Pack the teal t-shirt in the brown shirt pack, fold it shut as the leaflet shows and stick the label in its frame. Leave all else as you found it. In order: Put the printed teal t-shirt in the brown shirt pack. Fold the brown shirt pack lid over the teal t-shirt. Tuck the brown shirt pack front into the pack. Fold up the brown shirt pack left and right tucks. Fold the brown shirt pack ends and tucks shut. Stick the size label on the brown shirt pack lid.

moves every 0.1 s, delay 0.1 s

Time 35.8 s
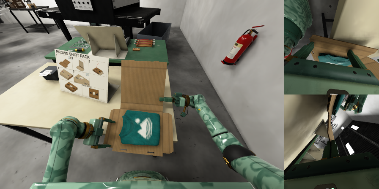C548 R524610338401500511491447415002e585605260 L456634297556581519510471595109e423615219 E500549

R498492488527499498500
R498495487528499498500
R498498486529499498500
R498500486529499498500
R498501485529499498500 L500507501499499501500
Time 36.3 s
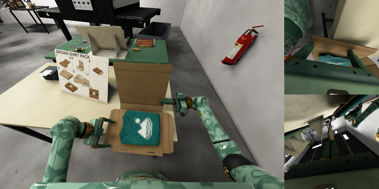C548 R523607331401500510490496401002e583609252 L456634297556581518510472595109e422615220 E500549

R497501485529499498500 L500507501499499501500
R497501485528499498500 L500507501499499501500
R498503487528499498500
R498506488528499498500 L500507501499499501500
R498508489528499498500
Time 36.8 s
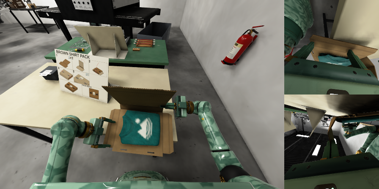C548 R522608323401500511491548413002e577613245 L456634297555582516510474596109e421615221 E500549

R498508489528499498500
R498508488528499498500 L500507501499499500500
R498508489528499498500
R498509491527499498500
R498511493527499498500
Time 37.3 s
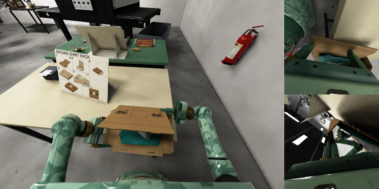C548 R522611317401500511494585448002e571615239 L456634297556582515511475596109e420615222 E500549

R498512494526499498500 L500507501499499501500
R499511494524499498500e485502497
R499507496515499498500 L500507501500499501500
hold
R499502501501499500500
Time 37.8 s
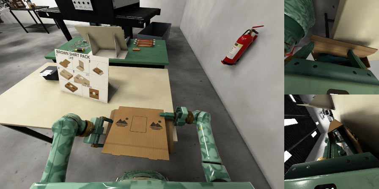C548 R521616314401500511498599484002e565616237 L456634297555582514510477597109e420615223 E500549

L500507501499499501500
hold
hold
hold
R499505500513499499500
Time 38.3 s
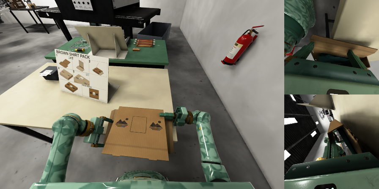C548 R521616314401500511498599484002e565616237 L456634297555582513510478597109e419615223 E500549

R499510499525499497500
R499512498529499497500
R499511499525500497500 L500507501500499501500
R499508500515500498500
L500506500e509502497
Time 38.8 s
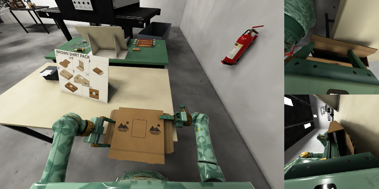C548 R521621314400500510503597525002e560617237 L456634297555582513510478597109e419615223 E500549

R500501501499500500500 L500499499e504501498
R500499501497500500500 L500491497500500501500e496499500
R500498500497500500500 L501484496
R500498500497500500500 L500482496501501500500
L500489497
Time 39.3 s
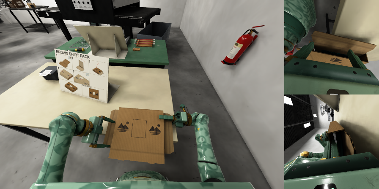C548 R521620313400500510502598522002e561616237 L456629296554583512511479597109e415614224 E500549

L500496499
hold
hold
L496497494490493495460
L492493488480487489460
R500500499499500500500 L490492486475484487460e469488499
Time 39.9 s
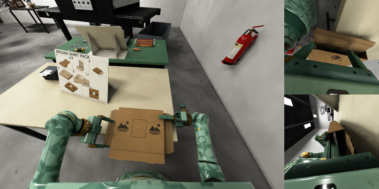C548 R521620314400500510502598521002e561616237 L455627294558581508503488599095e408611224 E500549

R500499498497500500500 L490492486475484487460e474488496
R500499498496500500500 L490492486475485487500e476488493
R500499499496500500500 L490492486476485487500e479488490
R499498499496500500500 L492494486476485488500e484489486
R500498498497500500500 L494495486476485488500e488490485
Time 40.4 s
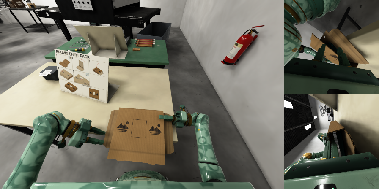C548 R521620313400500510502599515002e562616236 L450623286575566493477535591040e396605220 E500549

R500499499498500500500 L497498486475488486500e490492488
L500500486474491483500e492494492
L502502487474492483500e495495493
L504503487474492483500e499497492
L505504487474493483500e501498492
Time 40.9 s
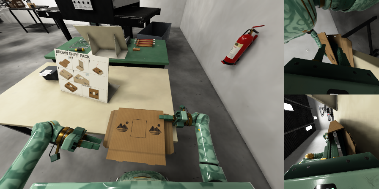C548 R521619313400500510501599512002e562616236 L449622279592537485478579557040e393602214 E500549

L505504488474493483500e502499491
L505504487474492483500e504499489
L506504487476493484500e506500488
L513502491486496490500
L522501496495498497500
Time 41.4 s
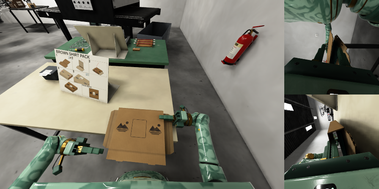C548 R521619313400500510501599512002e562616236 L452624272599501489501599513040e395602209 E500549

L526500498
L524500497500500501460
L515500498
hold
hold
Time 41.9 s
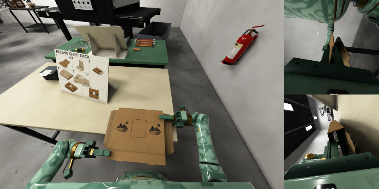C548 R521619313400500510501599511002e562616236 L463625271599500490501599511002e400604207 E500549

L500499500
hold
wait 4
L501501500512500499500
L501503501524500498500e516508500
L501503502528500498500
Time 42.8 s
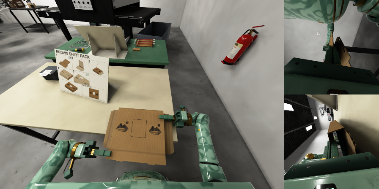C548 R521619313400500510501599511002e562616236 L463625271599500489502598522002e403606207 E500549

L501503502529500498500
L501503503529500497500
L501502504529500497500e519508503
L501501504529500497500e520508503
L501501503530500497500
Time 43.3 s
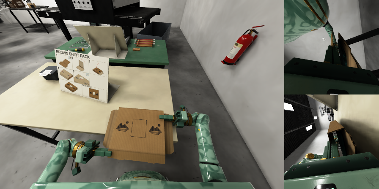C548 R521619313401500510501599512002e562616236 L463627272599501489507578563002e410609208 E500549

L501501504530499497500
L501500504529499497500
L501500505529500497500
L502500505529500497500e519506505
R499501499501500499500 L502501504528499497500
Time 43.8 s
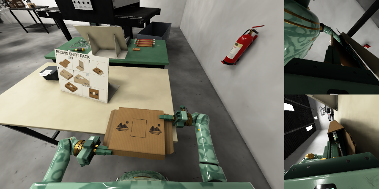C548 R521619313401499510501599512002e562616236 L463628274599501489511530595002e419612210 E500549

R499501499502500499500 L502501504528499497500
R499502499503500499500 L502502505528499497500e506503505
R499502499503500499500 L502502505526500497500e502502504
R499502499503500499500 L501503504517500498500e501501504
R499502500504499498500 L501504503509499499500e501500503
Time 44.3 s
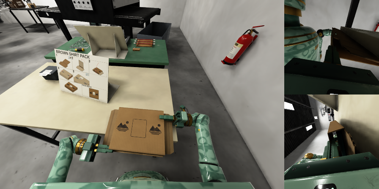C548 R521620313401499510501599514002e561616236 L463629276599501489511483598002e422613213 E500549

R499502500505499498500 L501505502505499499500e502501502
R499502499 L501505502504499499500e503502502
R499502499503500499500
L501500501
hold
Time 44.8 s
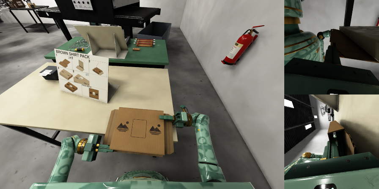C548 R521620313401499510501598519002e561616236 L463632277599501489511477597002e422614213 E500549

hold
R499501499502499499500 L501501501501500499500
R499501499503499498500 L501503501
R499501499503499498500 L501503501
R499502500503499499500 L501502502501499500500
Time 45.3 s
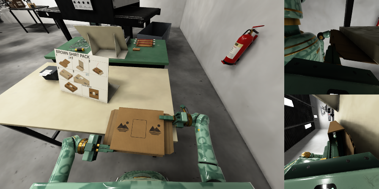C548 R521620313401500510502598522002e561616236 L463633277599501489511476597002e422614214 E500549

R499502500504499499500 L501503502502499500500
R499502500504500499500 L501505503503499500500
hold
hold
R500503500502499499500 L502501502501499501500
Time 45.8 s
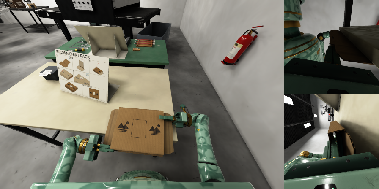C548 R521620313401500510502597525002e560617237 L463634278599500489510474596002e422614216 E500549

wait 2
R500503500500499499511 L501499501499499501500
R499502500499499499500 L501497501498499501500
L501497500
R500499500500500500500
hold
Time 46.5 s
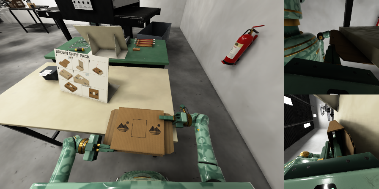C548 R521621313400500510503597523013e560616236 L463633277599501490510476596002e422614214 E500549

R503499500
R515499498
R527500497e517498500 L500499500499500500500
R532499496 L501497501496500500500
R530497495498500501500 L501496502493500501500
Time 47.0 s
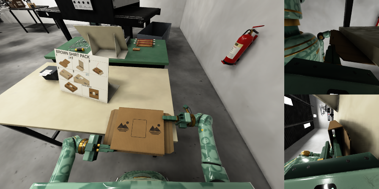C548 R527621312401500510503597523013e565616236 L463633278599501490510476597002e422614214 E500549

R523495493485500502500 L500495502491500501500
R516491491471500503500 L500495501490500501500
R512489489465500503500 L500495501490500501500
R510488488464500503500 L500496501491500501512
R509488487463500504500 L499497501495500501500
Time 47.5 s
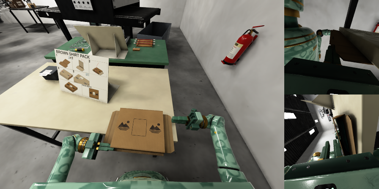C548 R539617307401500510498598481013e582613230 L464631279599500489511495599002e418613215 E500549

R509488487463500504500e524491485 L499499500
R509488487464501504500
R508490487464501504500
R506494486464500504500
R504497485463499504500
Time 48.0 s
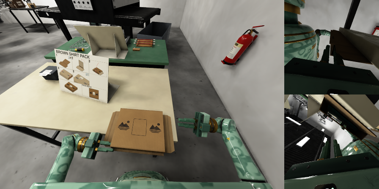C548 R543611300401500511491563423013e595607221 L463630279599501489511498599014e418613214 E500549

R503499484463500504500 L500501500
R502500483464500504500 L498502500
R502500484464500504500 L484502501e491498503
R502501484463500503500 L467501503e478495506
R502501483463499503500 L454500504e466491508
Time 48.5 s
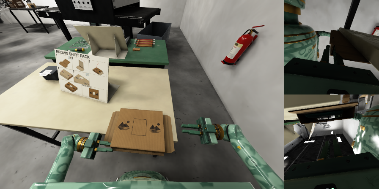C548 R545611292401500511489498401013e606597214 L459631279599501489511498599014e413612216 E500549

R502501483464499504500 L452499504e464488509
R502501484464500504500 L469499503
R502501485466500503500e508488490 L489500501
R502500490479500502500e501497492
hold
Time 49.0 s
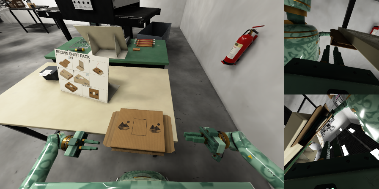C548 R546612283401500511491437423013e613590209 L443631281599501489511498599014e403609219 E500549

hold
hold
L501499499
R500495500e497498499 L501494499e489489498
R500486500e495492497 L500486500e478475499
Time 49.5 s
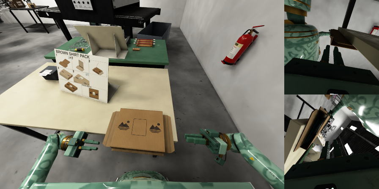C548 R546611283401500511492436424013e613589209 L443630281599500489511498599014e401607219 E500549

R500478499e496485497 L499480500e475467500
R499474499e498482497 L499475499e478466499
R500475500e498482498 L499475500e483469499
R500478500e498483499 L500478500e489473500
R500480499e498483499 L500480500e492475500
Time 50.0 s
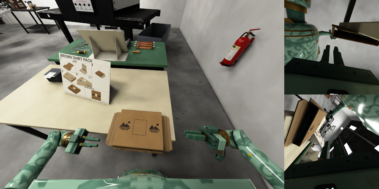C548 R546609287401500511492436424013e611592211 L443629284599501489511498599014e392603222 E500549

R500482499e498483499 L500481500e494476501
R500485500e497484500 L499485500e496477502
R500492501e496490501 L500492500e497483503
L500498500e498492501
L500500500
